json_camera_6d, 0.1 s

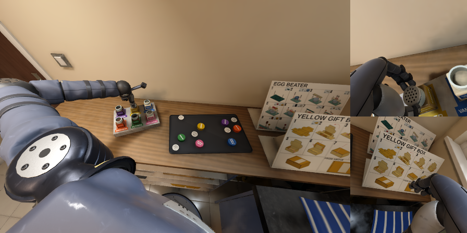R 498 178 195, 0 64 77, 55 -64 53, 96, tips 15 -12 123, 21 106 124, 4 106 125, -13 107 122, -28 104 102. L -278 -87 764, 0 63 77, 44 70 -57, 30, tips 15 -22 124, 24 -66 126, 6 -67 125, -10 -44 56, -22 -42 51. Base. Head 34 50. Camera 634, 0 -64 -77
{"right": {"position": [0.498, 0.178, 0.195], "rotation": [-0.834, -0.425, 0.352, 0.552, -0.642, 0.532], "gripper": 0.096, "thumb": [0.015, -0.012, 0.123], "index": [0.021, 0.106, 0.124], "middle": [0.004, 0.106, 0.125], "ring": [-0.013, 0.107, 0.122], "little": [-0.028, 0.104, 0.102]}, "left": {"position": [-0.278, -0.087, 0.764], "rotation": [0.899, -0.337, 0.279, 0.438, 0.696, -0.569], "gripper": 0.030, "thumb": [0.015, -0.022, 0.124], "index": [0.024, -0.066, 0.126], "middle": [0.006, -0.067, 0.125], "ring": [-0.010, -0.044, 0.056], "little": [-0.022, -0.042, 0.051]}, "base": [0.000, 0.000, 0.000], "head": [0.585, 0.879]}

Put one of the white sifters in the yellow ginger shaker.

{"right": {"position": [0.498, 0.178, 0.195], "rotation": [-0.834, -0.425, 0.352, 0.552, -0.643, 0.531], "gripper": 0.096, "thumb": [0.015, -0.012, 0.123], "index": [0.021, 0.106, 0.124], "middle": [0.004, 0.106, 0.125], "ring": [-0.013, 0.107, 0.122], "little": [-0.028, 0.104, 0.102]}, "left": {"position": [-0.278, -0.087, 0.764], "rotation": [0.899, -0.338, 0.279, 0.438, 0.696, -0.569], "gripper": 0.016, "thumb": [0.014, -0.022, 0.124], "index": [0.024, -0.066, 0.126], "middle": [0.006, -0.067, 0.125], "ring": [-0.010, -0.044, 0.055], "little": [-0.022, -0.042, 0.051]}, "base": [0.000, 0.000, 0.000], "head": [0.584, 0.879]}
